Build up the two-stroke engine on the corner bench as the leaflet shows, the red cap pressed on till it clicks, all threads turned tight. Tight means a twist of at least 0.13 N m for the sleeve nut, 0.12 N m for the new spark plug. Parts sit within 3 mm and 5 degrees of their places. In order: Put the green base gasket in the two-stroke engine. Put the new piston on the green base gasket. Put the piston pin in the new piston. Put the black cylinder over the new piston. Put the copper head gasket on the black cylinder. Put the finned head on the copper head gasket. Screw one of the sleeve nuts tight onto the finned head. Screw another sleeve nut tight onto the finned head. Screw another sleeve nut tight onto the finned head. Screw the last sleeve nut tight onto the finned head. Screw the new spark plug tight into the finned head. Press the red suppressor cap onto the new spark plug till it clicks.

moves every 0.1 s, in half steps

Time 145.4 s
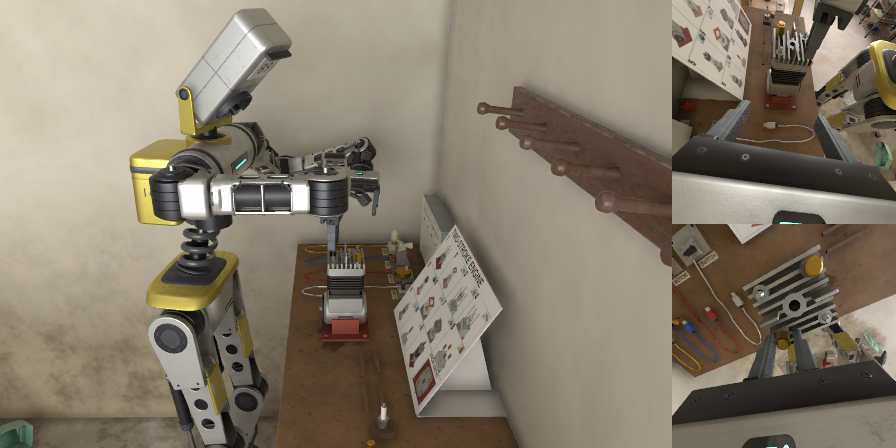C522 R497650583499600500491500400025e493588512 L513642624487564424401500516090e454631683

R500500500500382500500
R500500500500382500500
R500500500500382500500
R500500500500382500500
R500500500500382500500
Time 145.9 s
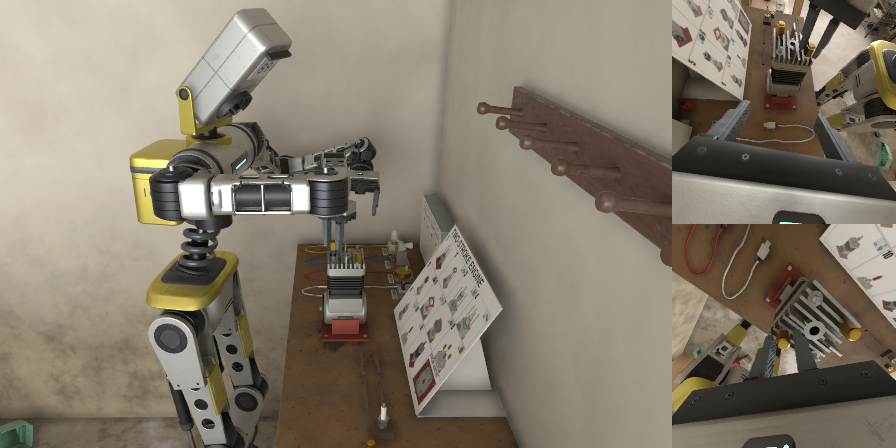C522 R497650583499600499586500448025e493588512 L513642624487564424401500516090e454631683

R500500500500382500500
R500500500500382500500
R500500500500382500500
R500500500501382501500
R500500500501382501500
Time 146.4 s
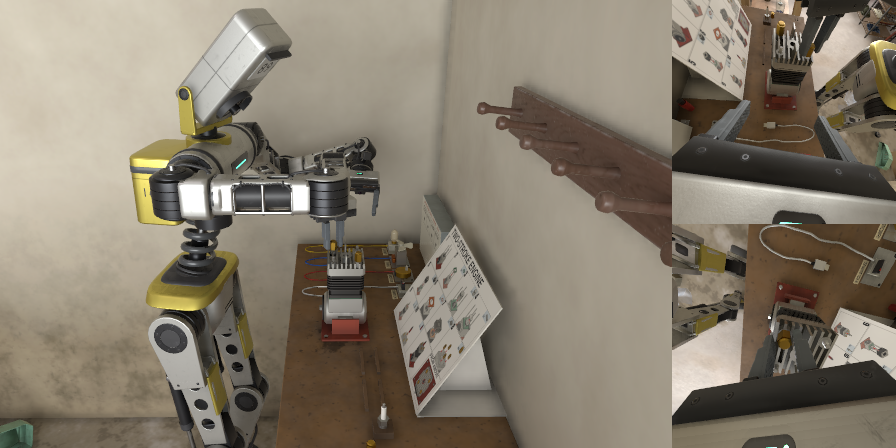C522 R497650583500600500584500555025e493588512 L513642624487564424401500516090e454631683

R500500500500382500500
R501500501500382500500
R500500500500396500500
R500500500500426500500
R500500500500456500500
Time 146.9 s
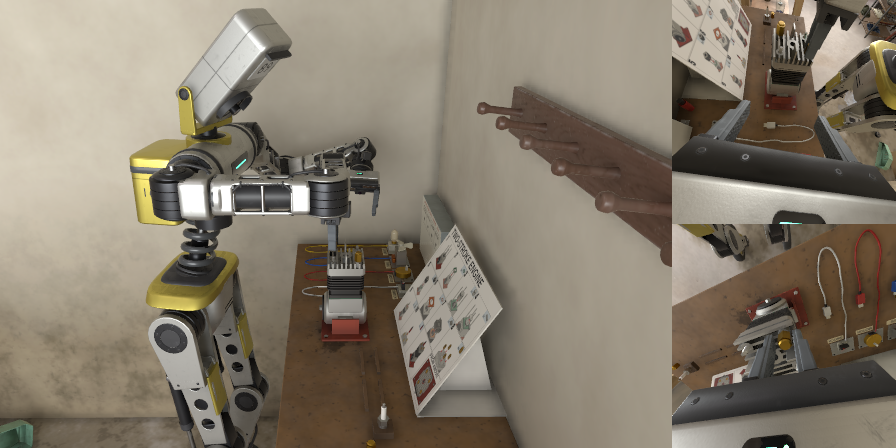C522 R497650583501600500509500600025e493588511 L513642624487564424401500516090e454631683

R500500500500480500500
R500500500500496500475
hold
hold
hold
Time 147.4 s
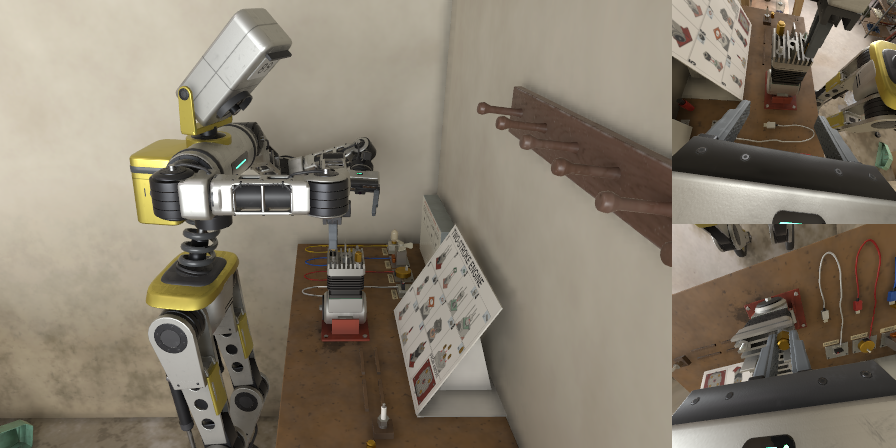C522 R497650584501600501504499600016e493588511 L513642624487564424401500516090e454631683

R500500497499516501500
R500500497499560501500
R500500497499596499500
R500500497499610499500
R500500497500612500500
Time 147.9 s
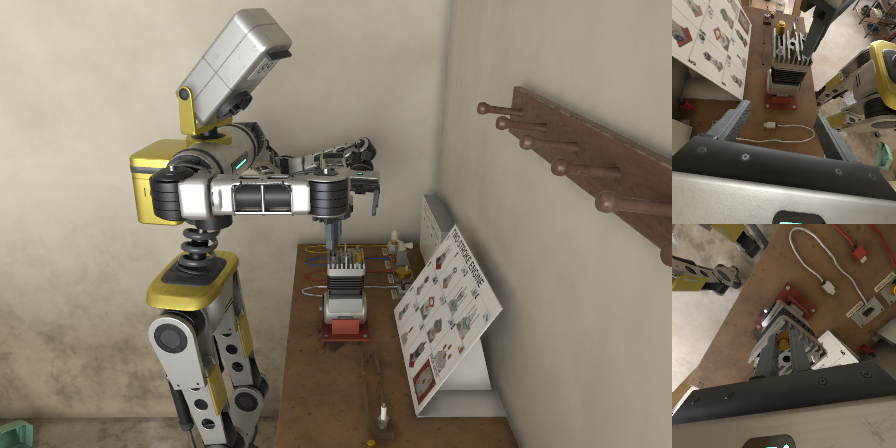C522 R497650584501600500569500573016e493588512 L513642624487564424401500516090e454631683

R500500497500612500500
R500500497500612500500
R500500497500612500500
R500500497500614500500
R500500497500614500500
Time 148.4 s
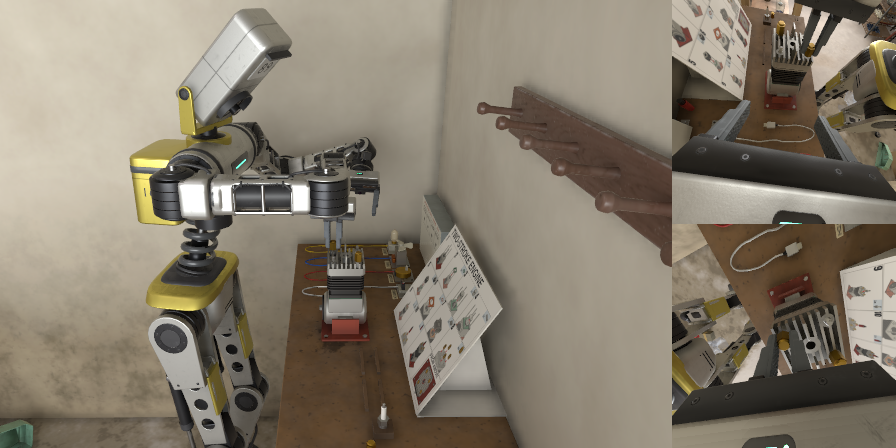C522 R497650584500600500597500476016e493588512 L513642624487564424401500516090e454631683

R500500497500612500500
R500500497500612500500
R500500497500612500500
R500500497500612500500
R499500499500612500500
